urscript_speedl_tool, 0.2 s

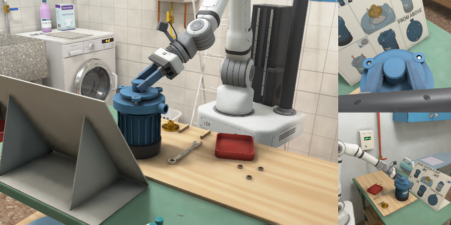R -74 282 964, -74 57 -34, -42 0 91, 37. Base. Camera 493, 1 35 94, 100 -3 0

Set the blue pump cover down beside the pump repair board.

speedl(in_tool([0.071, -0.018, -0.062, 0.03, 0.01, -0.02]), a=5)
rq_move(191)
set_base([0.000, 0.000, 0.00])
